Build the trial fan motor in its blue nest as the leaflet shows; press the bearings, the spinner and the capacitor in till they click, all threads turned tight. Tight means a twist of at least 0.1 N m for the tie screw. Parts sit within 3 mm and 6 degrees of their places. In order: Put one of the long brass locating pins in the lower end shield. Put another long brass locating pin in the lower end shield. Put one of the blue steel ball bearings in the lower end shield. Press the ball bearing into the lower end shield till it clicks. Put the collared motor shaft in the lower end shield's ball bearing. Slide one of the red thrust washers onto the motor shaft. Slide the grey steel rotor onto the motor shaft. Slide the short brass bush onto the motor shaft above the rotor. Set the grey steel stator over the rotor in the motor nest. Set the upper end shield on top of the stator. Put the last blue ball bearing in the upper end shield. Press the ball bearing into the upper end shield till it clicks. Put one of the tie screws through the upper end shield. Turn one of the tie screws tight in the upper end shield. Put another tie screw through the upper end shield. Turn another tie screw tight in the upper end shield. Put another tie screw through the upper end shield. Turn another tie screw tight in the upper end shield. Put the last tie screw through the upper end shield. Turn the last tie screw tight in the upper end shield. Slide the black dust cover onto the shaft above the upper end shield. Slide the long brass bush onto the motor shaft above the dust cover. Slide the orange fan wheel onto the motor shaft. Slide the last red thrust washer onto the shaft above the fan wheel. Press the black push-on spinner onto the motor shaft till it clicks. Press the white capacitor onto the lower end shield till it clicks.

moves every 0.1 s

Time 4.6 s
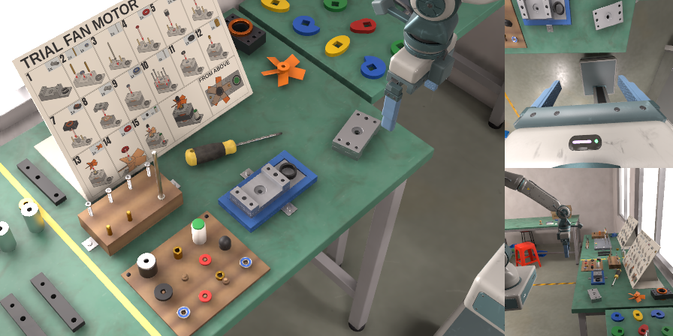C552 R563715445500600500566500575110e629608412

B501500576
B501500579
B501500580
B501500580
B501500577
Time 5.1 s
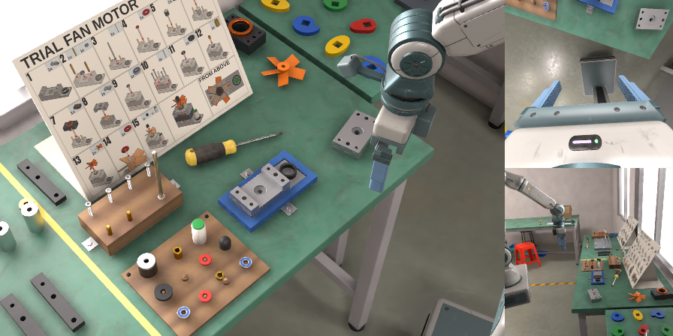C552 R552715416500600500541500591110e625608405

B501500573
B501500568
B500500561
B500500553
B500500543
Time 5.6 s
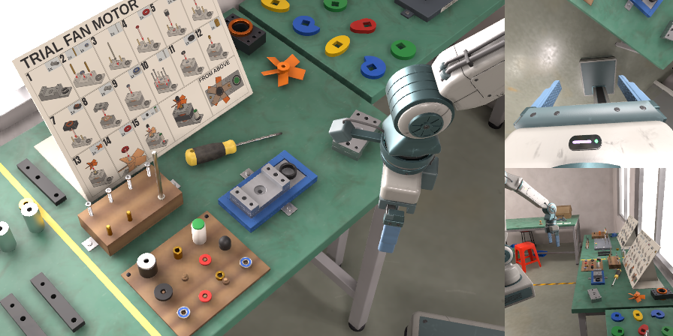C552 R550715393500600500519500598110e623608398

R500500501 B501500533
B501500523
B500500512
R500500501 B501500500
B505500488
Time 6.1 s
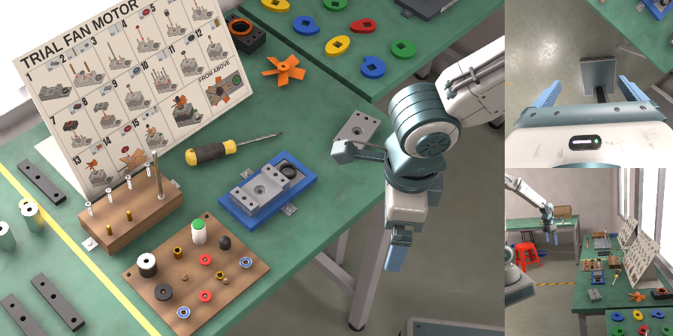C552 R550715387500600500514500599110e623608395

B510500474
B516499461
R499500501 B521499450
B525499443
B528498436
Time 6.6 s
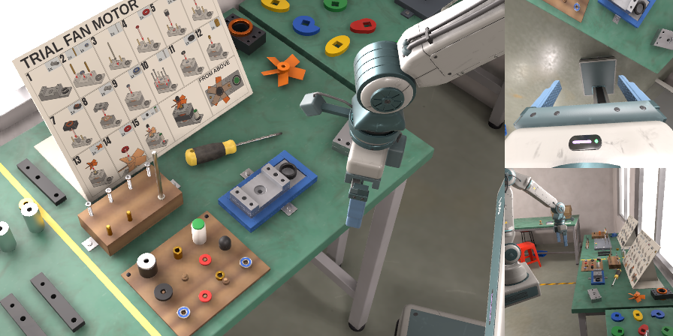C552 R539715407500600500530500595110e614608402

R500500501 B530498428
B532498425
B533498425
B533498424
B532498426
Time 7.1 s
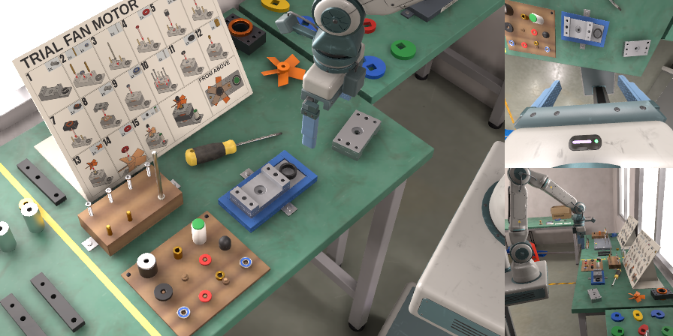C552 R530715444500600500556500583110e601608417

B529498431
B526498439
B523499449
B518499460
R500500499 B513499470
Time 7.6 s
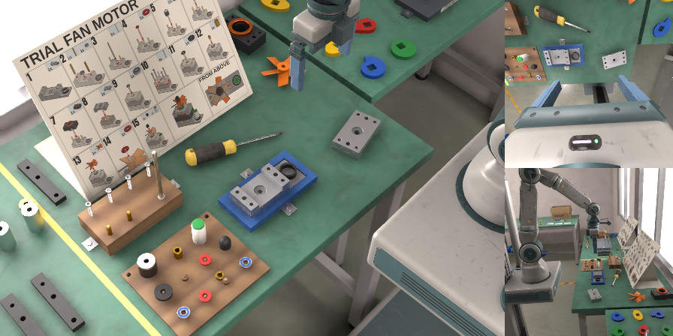C552 R530716470500600500572500570110e594608431

B508499482
B503499494
R500500499
hold
hold
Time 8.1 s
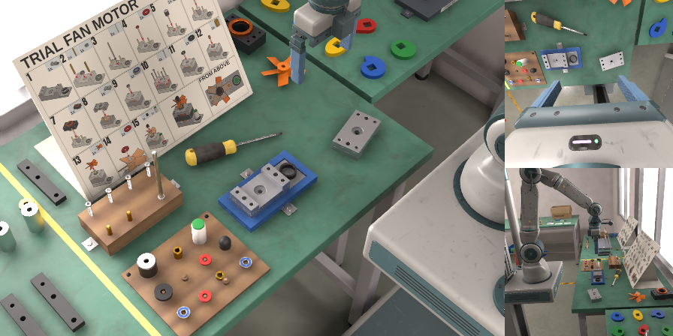C552 R531715472500600500573500568110e593608433

hold
hold
R492500495 B500500500
R482500490
R470500483
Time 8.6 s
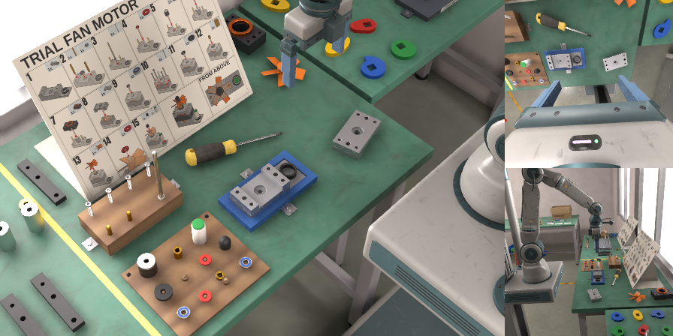C552 R525715469500600500573500568110e591609433

R461500478
R456500476
R454500474500500500460
R454500474500500501460
R454500474500500501460
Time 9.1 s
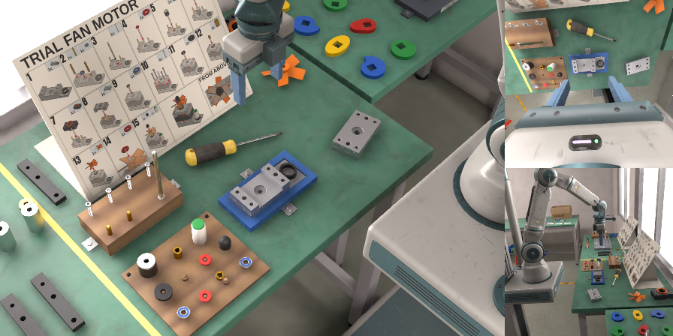C552 R501716456500600501573500568065e577612437

R454501474499501501460
R454503474499500501460
R455506475500500500486
R455509475
R456514475
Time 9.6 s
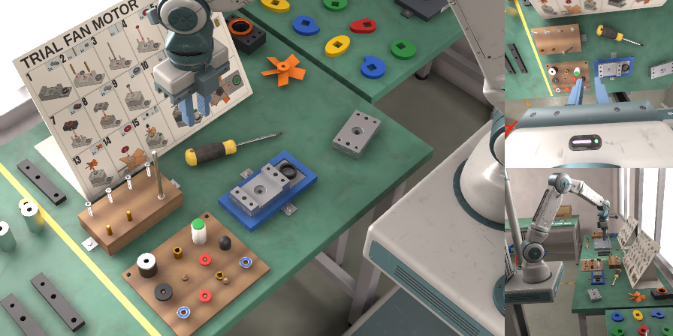C552 R476719443500600500573500568021e557621438

R457518476
R459522477
R461526478
R463531480
R466535482
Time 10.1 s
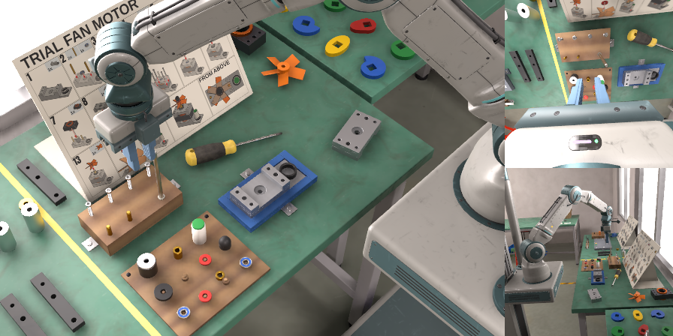C552 R454733431500600500573499568021e536637434

R469538484
R472541485499501501500
R475542487
R479541489500500501500
R485532492
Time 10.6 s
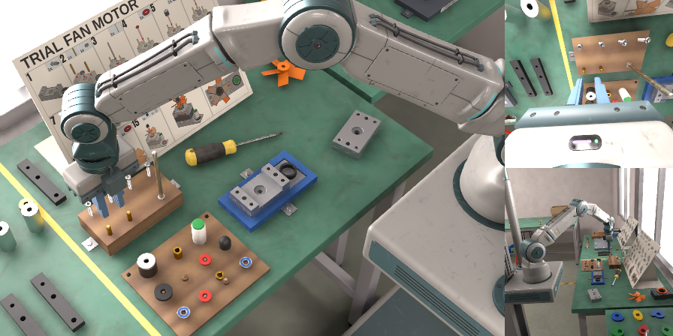C552 R440755423500600500574500568021e521658430

R491522495
R496510499
hold
hold
hold
R500507500
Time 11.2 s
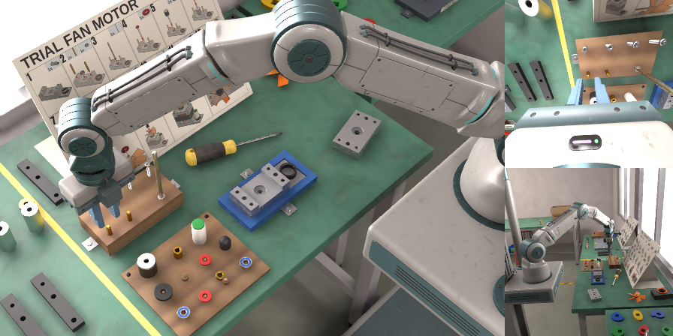C552 R438759422499600500574500568021e518663429

R500515499
R500520499
R500519500
R500513500
R500508500
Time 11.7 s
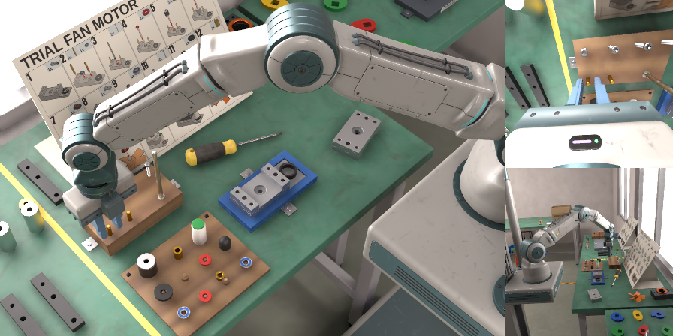C552 R438767422500600500574500568021e516668429

R500503500500500501500
hold
hold
R500499500500500500479
hold
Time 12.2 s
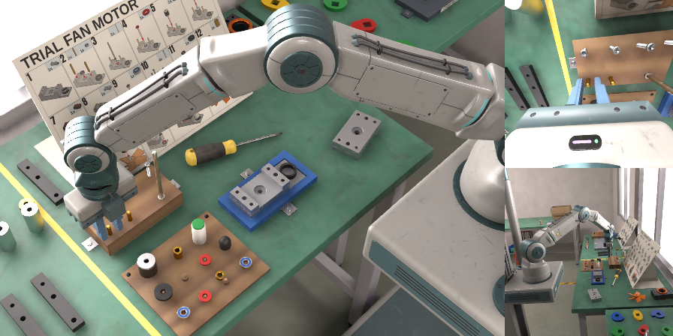C552 R438768422499600500574501568010e516668429

hold
R500500500
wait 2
R500490500
R500479500
R501465500
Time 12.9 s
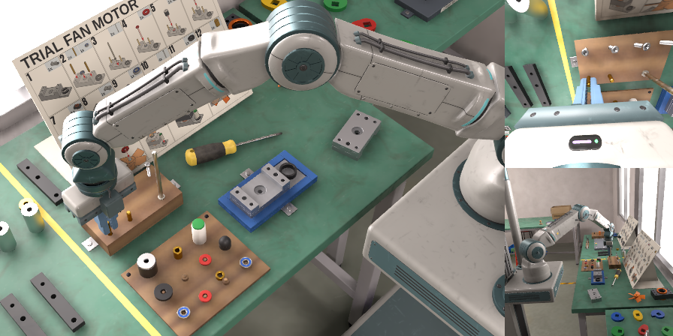C552 R438764422499600500574501568006e517665429

R502458501
R504462502
R510474503
R524488508
R538498513
